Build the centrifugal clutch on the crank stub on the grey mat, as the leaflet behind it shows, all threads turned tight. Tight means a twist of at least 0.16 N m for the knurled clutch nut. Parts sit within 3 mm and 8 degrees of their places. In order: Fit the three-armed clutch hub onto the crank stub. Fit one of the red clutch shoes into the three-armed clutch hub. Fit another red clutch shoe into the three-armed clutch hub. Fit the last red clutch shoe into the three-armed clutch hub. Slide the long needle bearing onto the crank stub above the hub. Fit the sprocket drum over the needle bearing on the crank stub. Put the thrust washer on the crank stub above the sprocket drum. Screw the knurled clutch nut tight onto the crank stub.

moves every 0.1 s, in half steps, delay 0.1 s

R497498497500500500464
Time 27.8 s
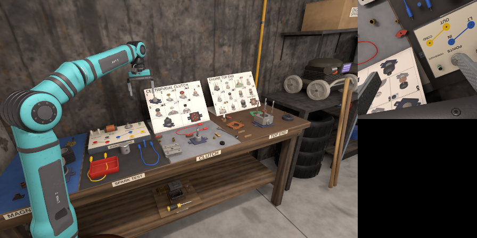C525 R441576502500600500401500483110

R484498497500504500500
R463500497500512500500
R430512496500524500500
R396530495500538500500
R374546493502548499500
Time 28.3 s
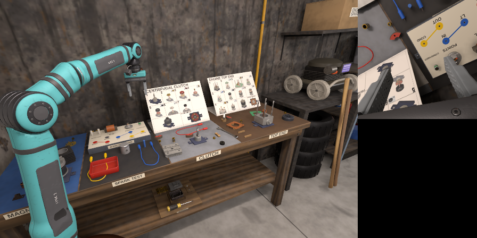C525 R430579502500600500400500497074

R365556492502552499500
R365560492502554499500
R364562494501558502500
R364564494501560502500
R366564493501562502500
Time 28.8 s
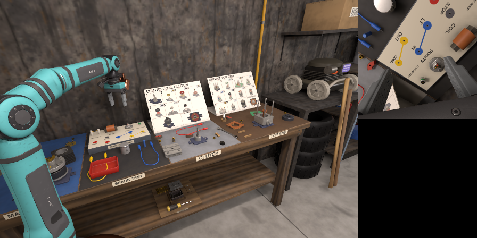C525 R398594501500600500409500541074

R368564493501562502500
R368564493501562502500
R366564493501562502500
R365564492501562502500
R366562493501562502500
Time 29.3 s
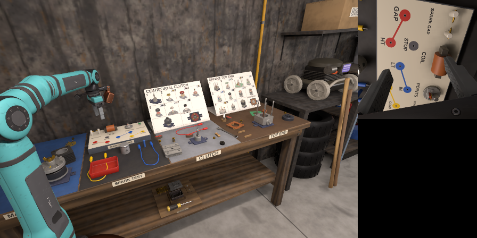C525 R367609499500600500439500580074

R364560494501560502500
R364558496500558500500
R364560496500558500500
R367564497501556502500
R369568497501554502500
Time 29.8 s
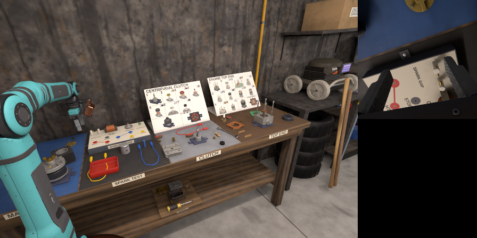C525 R336624498501600500483500599074

R388570496501546502500
R416570497501536502500
R451554499501522502500
R478530499
hold
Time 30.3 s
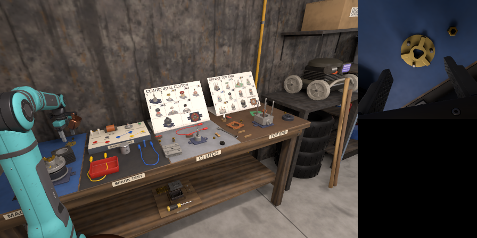C525 R318638497501600500509500600074

R500500500
R502498499
hold
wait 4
R501496497500502500500
hold
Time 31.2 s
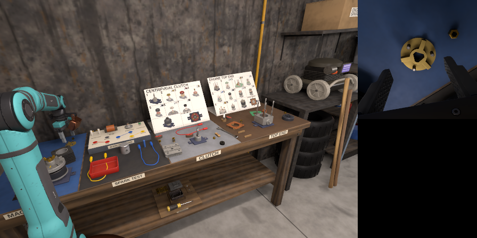C525 R318639497500600500509500600074

hold
R502496499
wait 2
R498512501
R495528504500502500500
R493540505
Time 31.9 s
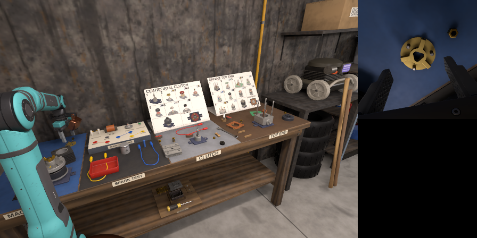C525 R318640498500600500509500600074

R496542501
R499536498
R501528497
R502516499
R502508499
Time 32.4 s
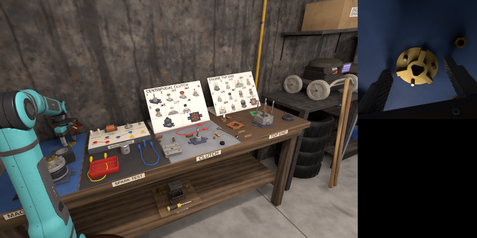C525 R317648498500600500510500599074

hold
hold
hold
R501498497500500500482
hold
hold
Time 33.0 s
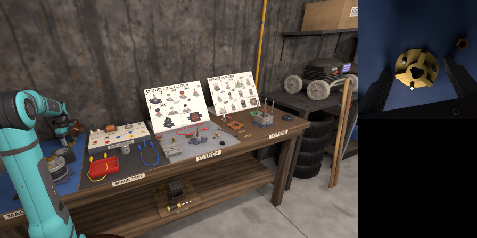C525 R317649498500600500510500599062

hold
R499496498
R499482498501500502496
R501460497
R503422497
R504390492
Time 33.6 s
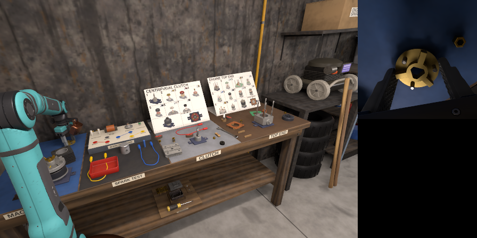C525 R317643498500600500510500599059

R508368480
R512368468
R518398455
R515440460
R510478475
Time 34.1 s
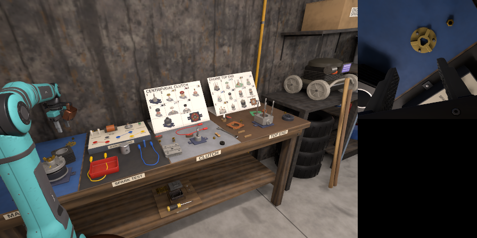C525 R320618491500600501510499599055

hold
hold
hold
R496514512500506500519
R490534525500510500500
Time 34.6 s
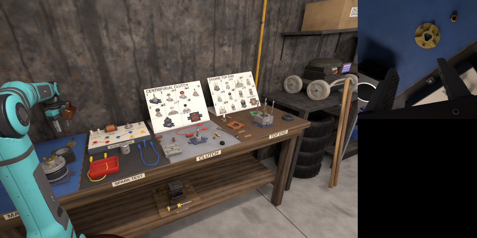C525 R320618491500600500511500599059

R489558534500512500500
R489570529500510500500
R494578519500508500500
R496580512500506500500
R498580505
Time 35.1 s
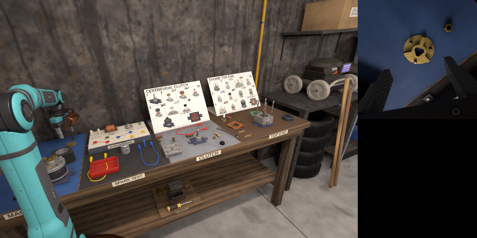C525 R318635497500600500519500598074

R499576503
R500564500
R501546497
R501524497
R501510497
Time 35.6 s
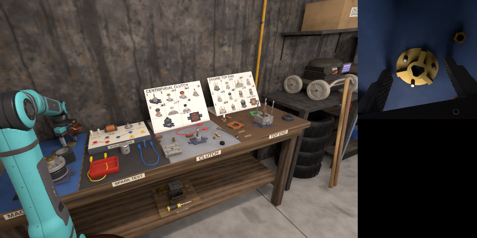C525 R317649498500600500519500598074

hold
hold
hold
R502498499500500500481
hold
hold
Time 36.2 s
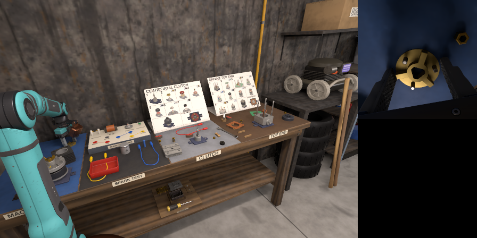C525 R317649498500600500519500598059

hold
R499496498
R501482497
R501460497
R503422497
R504390492
R508368480
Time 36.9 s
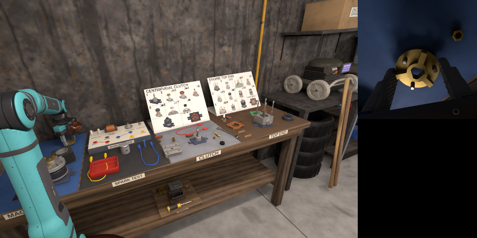C525 R317640497500600500519500598059

R512368468
R518398457
R519434453
R515470465
hold
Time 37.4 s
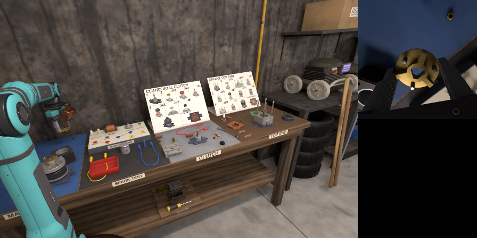C525 R321617489500600500519500598059

hold
hold
R501496497
hold
hold
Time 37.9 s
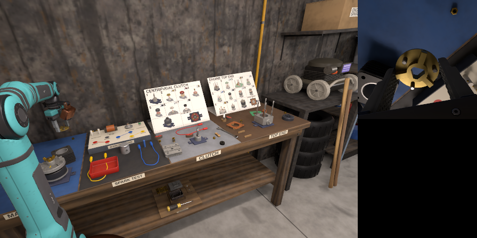C525 R321617488500600500519500598059

B500499500
B499495500
B498489500
B497482500
B496476500
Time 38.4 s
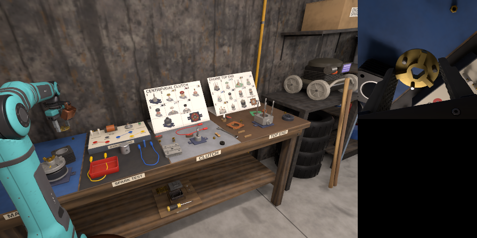C525 R324617488500600500519500598059

B495470500
B494465500
B493459500
B493454500
B492450500
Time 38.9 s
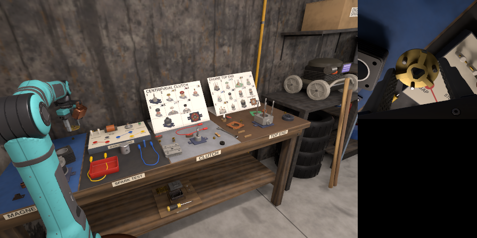C525 R342617488500600500519500598059

B491446500
B490441501
B489437501
B489434500
B489432500
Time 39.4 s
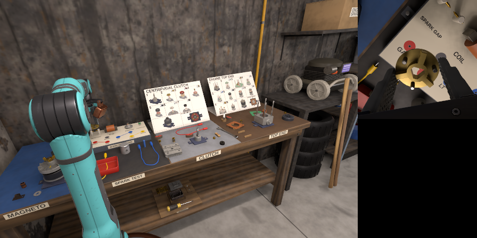C525 R373617489500600500519500598059

B488430500
B488428500
B487426500
B488425500
B487425500
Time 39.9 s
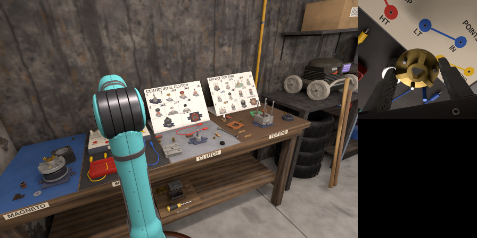C525 R412617489500600500519500598059

B488425500
B488426501
B488427501
B488429500
B488432500
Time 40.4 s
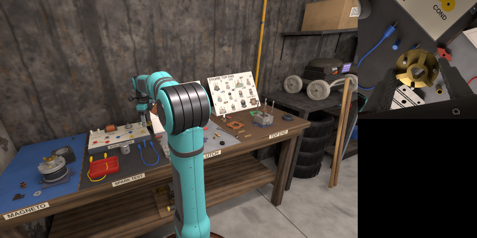C525 R451617489500600500519500598059

B489434500
B489437500
B490441500
B491445500
B492449500
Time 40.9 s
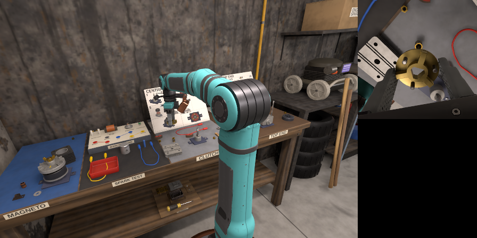C525 R485617489500600500519500598059

B492453500
B493459500
B494464500
B495470501
B496475501
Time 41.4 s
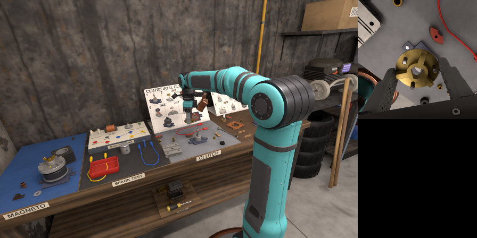C525 R508617490500600500519500598059

B497481500
B498488500
B499494500
hold
hold
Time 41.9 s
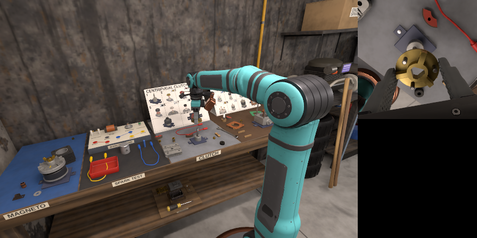C525 R515617490500600500519500598059

R501494497500498500500
R501480497500490500500
R503460497500478500500
R504432494500460500500
R509412490500444500500
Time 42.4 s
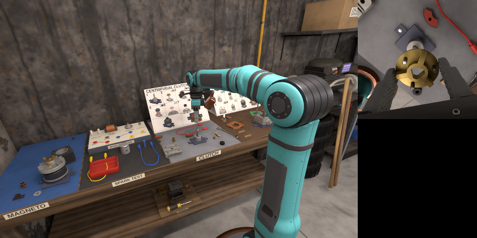C525 R515613490500600500510500600059

R518406479500432500500
R527412469500428500500
R539438454500428500500
R548470444500428500500
R545516448500428500500
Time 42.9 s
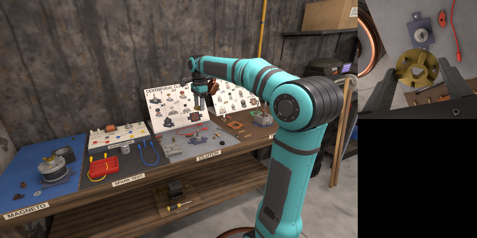C525 R521595483500600500456500590059

R531550461500430500500
R503572490500430500500
R481574518500428500500
R462572542500428500500
R453568551500430500500
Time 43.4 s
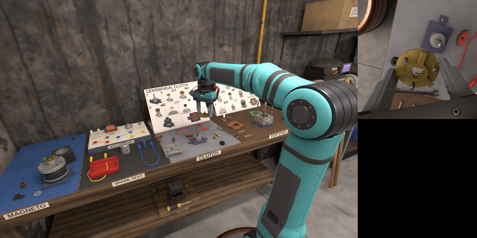C525 R523608480500600500414501551059

R460566542503440501500
R472562527503454501500
R487542511503474501500
R495520504
hold
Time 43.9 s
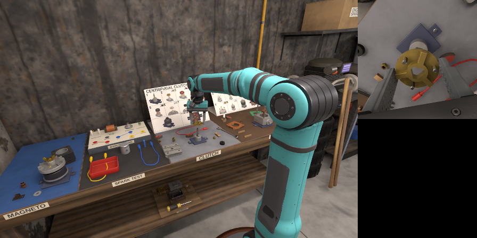C525 R516622488500600500401500515059

hold
hold
R502506499
R503514501
R503518501
R502518499
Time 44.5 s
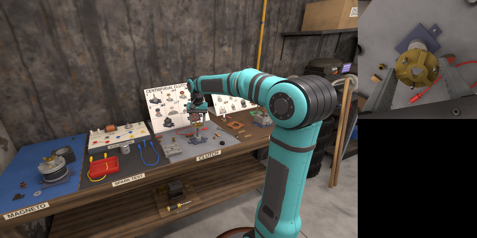C525 R516624488500600500401500515059

R502518499
R502518499
R502520499
R501522497
R501530497
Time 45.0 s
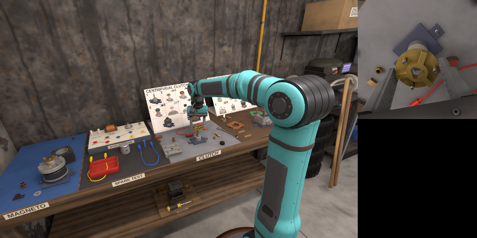C525 R516629488500600500401500515059

R499536498
R499538498
R501536497
R501530497
R502524499
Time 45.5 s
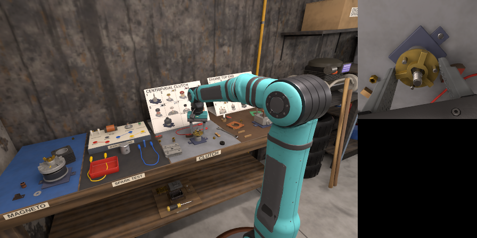C525 R516638488500600500401500515059

R502516499
R502508499
hold
hold
R502500499500500500514
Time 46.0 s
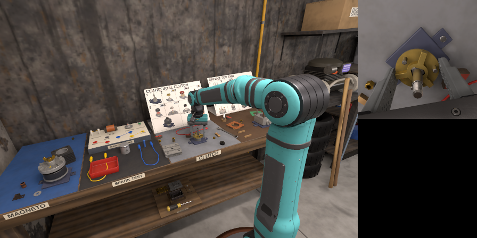C525 R516641488500600500401500515060

hold
hold
hold
R499488498
R499472498
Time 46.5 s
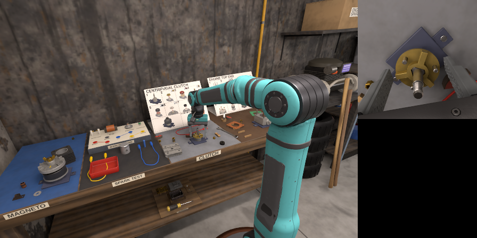C525 R516641488500600500401500515074

R498448501500492500500
R497422503500478500500
R488414515500464500500
R473422531500456500500
R458460549498454501500
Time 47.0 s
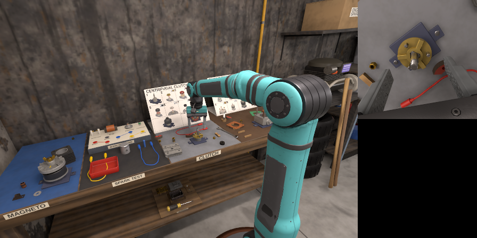C525 R514625491500600501400500496074

R447506560498454501500
R453546551500462500500
R467568533
R486560514
R497538503
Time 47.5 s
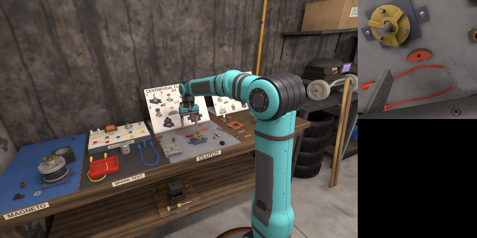C525 R504634501500600500404500472074

R500514500501500502500
hold
hold
R501524497500500500488
R501548497
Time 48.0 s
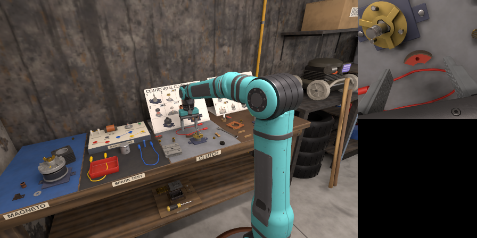C525 R504637501500600500404500472074

R501560497
R502548499
R501530497
hold
R501502497
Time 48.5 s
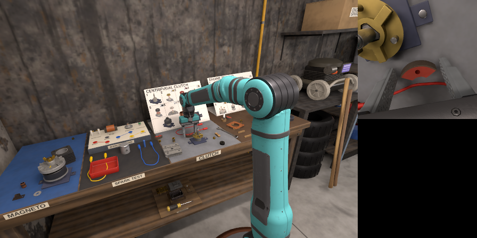C525 R504647501500600500404500472062

hold
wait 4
R502498499500500500487
hold
hold
hold
